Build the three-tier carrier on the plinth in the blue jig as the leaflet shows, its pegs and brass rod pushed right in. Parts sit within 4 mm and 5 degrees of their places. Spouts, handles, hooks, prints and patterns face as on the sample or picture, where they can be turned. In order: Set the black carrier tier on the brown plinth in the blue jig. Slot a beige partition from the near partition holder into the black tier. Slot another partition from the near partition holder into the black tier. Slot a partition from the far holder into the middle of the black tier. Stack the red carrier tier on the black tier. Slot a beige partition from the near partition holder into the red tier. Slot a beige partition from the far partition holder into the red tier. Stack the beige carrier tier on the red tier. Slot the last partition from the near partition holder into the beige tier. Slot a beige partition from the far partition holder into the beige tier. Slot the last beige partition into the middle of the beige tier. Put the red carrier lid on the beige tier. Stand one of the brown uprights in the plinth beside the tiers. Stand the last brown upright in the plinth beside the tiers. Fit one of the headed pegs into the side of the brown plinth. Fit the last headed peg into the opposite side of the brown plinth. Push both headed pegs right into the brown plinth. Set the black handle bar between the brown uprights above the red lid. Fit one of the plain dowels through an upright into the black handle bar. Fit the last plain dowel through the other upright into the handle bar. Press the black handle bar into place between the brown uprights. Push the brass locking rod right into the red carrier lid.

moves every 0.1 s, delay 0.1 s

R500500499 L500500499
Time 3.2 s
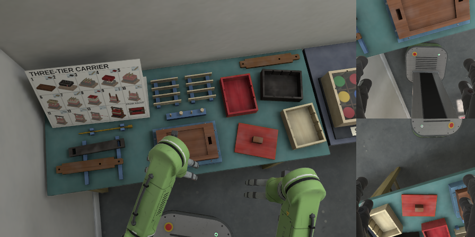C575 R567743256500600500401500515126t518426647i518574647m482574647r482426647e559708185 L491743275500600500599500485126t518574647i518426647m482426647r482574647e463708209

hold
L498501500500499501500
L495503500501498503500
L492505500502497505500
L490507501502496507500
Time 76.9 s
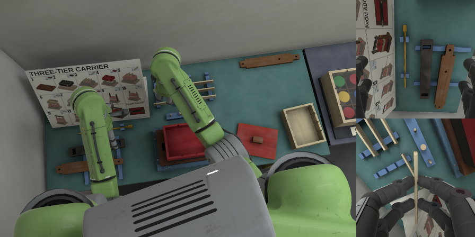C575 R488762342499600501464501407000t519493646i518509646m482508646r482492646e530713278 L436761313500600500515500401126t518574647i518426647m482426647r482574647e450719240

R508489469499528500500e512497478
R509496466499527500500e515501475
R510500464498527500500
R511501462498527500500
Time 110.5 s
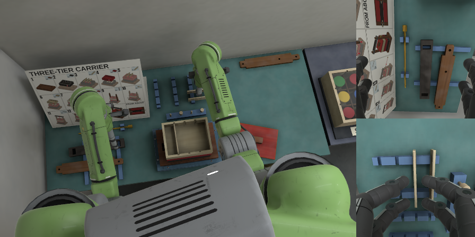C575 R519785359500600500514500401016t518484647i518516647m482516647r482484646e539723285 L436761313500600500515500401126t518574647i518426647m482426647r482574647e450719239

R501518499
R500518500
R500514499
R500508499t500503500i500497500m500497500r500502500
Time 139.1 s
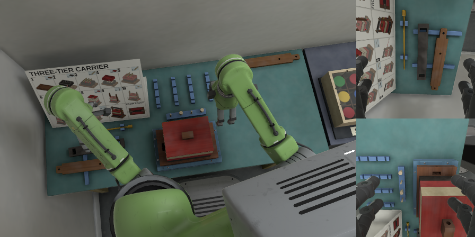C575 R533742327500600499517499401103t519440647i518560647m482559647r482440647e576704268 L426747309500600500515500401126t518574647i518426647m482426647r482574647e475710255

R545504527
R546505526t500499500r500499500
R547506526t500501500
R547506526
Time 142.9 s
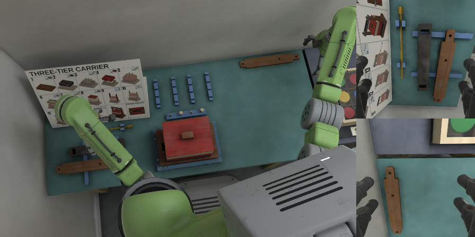C575 R625771381500600500515500401115t518435647i518565646m482565646r482434646e602722308 L426764309500600500515500401126t518574647i518426647m482426647r482574647e475727255

R500521499e500522501 L500523499e500523500
R500520499e500522501 L500521499e500522501
R499514499e500519501 L500514499e499517501
R499506499 L500506499
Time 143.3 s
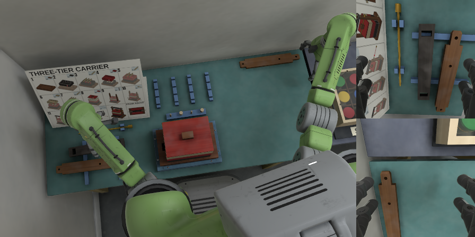C575 R625780381500600500515500401115t518435647i518565646m482565646r482434646e602731309 L426774309500600500515500401126t518574647i518426647m482426647r482574647e475736255

hold
R500499498
hold
hold
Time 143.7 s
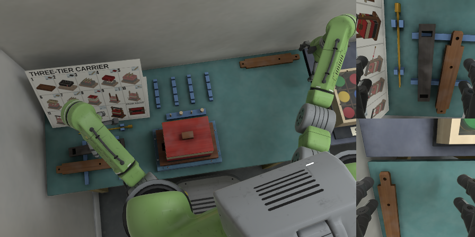C575 R625781380500600500515500401115t518435647i518565646m482565646r482434646e602734309 L426774309500600500515500401126t518574647i518426647m482426647r482574647e475738255

R500505502
R500512505
R501519508500501500500
R501523510
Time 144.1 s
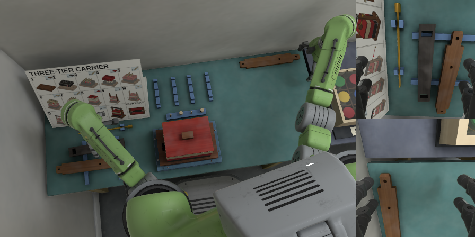C575 R625784382500600500515500401115t518435647i518565646m482565646r482434646e602734309 L426774309500600500515500401126t518574647i518426647m482426647r482574647e475738255

R500520509501501499500
R500514506
R500507503
hold
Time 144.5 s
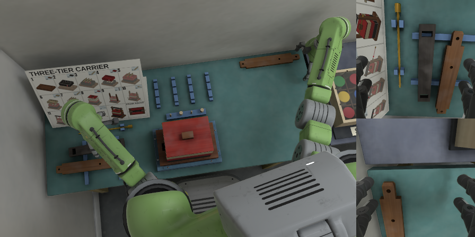C575 R626793386500600500514500401115t518435647i518565646m482565646r482434646e602734312 L426775309500600500515500401126t518574647i518426647m482426647r482574647e475738255

hold
hold
R499502500
R499507502 L500500499
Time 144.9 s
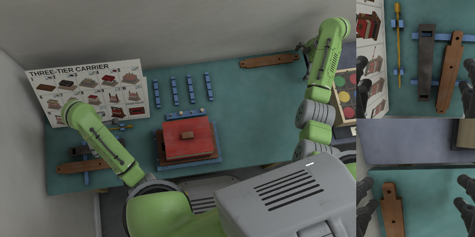C575 R626793386501600500514500401115t518435647i518565646m482565646r482434646e602735312 L426774309500600500515500401126t518574647i518426647m482426647r482574647e475738255

R499512502
R499514501
R499514499
R500511498t500503500i500497500m500497500r500503500
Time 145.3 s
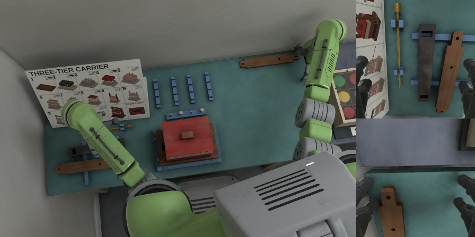C575 R625798387500600500514500401115t518435647i518565646m482565646r482434646e602735313 L426775309500600500515500401126t518574647i518426647m482426647r482574647e475738255

R500507496t500508500i500491500m500491500r500509500
R500502495t500511500i500488500m500487500r500513500
R501499494t500509500i500489500m500489500r500512500
R501499494t500506500i500495500m500494500r500506500
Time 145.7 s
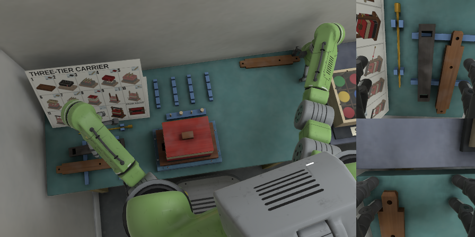C575 R625801386501600500514500401096t518444647i518556646m482555646r482444646e602736312 L426775309500600500515500401126t518574647i518426647m482426647r482574647e475738255

R501499494i500499500m500499500r500501500
R501499494t500504501i500484500m500484500r500516500
R501500493t500515500i500468497m500469497r500531497
R500500493t500524498i500462494m500462494r500538494
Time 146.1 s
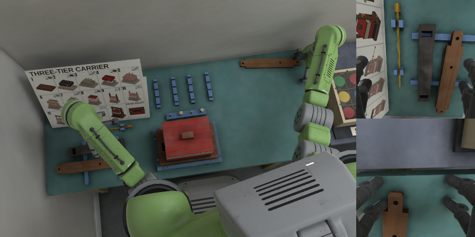C575 R626801384501600500514500401079t518450647i518545647m482544647r482455647e602738310 L426775309500600500515500401126t518574647i518426647m482426647r482574647e475738255

R500500494t500497499i500513500m500513500r500487500
Rt500487499i500526502r500475502
R501499498t500481499i500526502m500527502
Rt500493500i500513500m500514500
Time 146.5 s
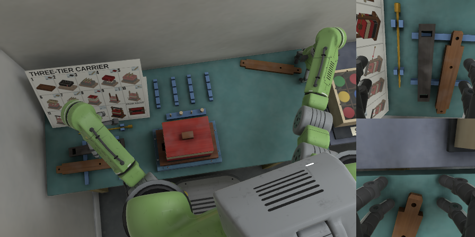C575 R626801382501600500514500401077t518451646i518544647m482544647r482455647e602739308 L426775309500600500515500401126t518574647i518426647m482426647r482574647e475738255

Rt500500501i500507500m500507500r500496500
Rm500505500
Rt500507500i500498500m500499500r500504500
R499497500500502501500t500511500i500490500m500490500r500509500
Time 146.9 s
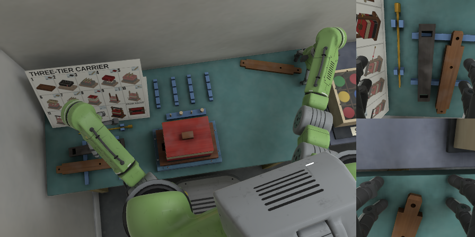C575 R626801382501600500514500401088t518449647i518553647m482553647r482450646e602739308 L426775309500600500515500401126t518574647i518426647m482426647r482574647e475738255

R498494503500505501500t500512500i500488500m500488500r500512500
R494491504500508500500i500488500m500488500r500512500
R490490503500510500500i500489500m500488500r500505500
R486493500500510500500t500503500i500495500m500495500r500505500
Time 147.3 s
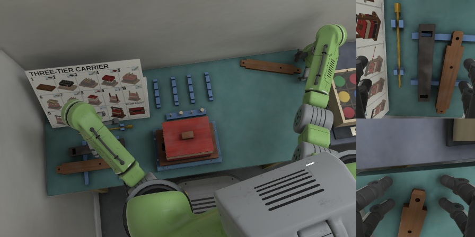C575 R624798383500600500505500400063t518462647i518540647m482541647r482462646e602738309 L426775309500600500515500401126t518574647i518426647m482426647r482574647e475738255

R483495498500510500500t500504500i500495500m500495500r500504500
R482497496500510500500i500496500m500496500r500504500
R484498497500510500500t500510498i500484497m500484497r500515497
R488505498500507500500t500503499i500496499m500497499r500503499
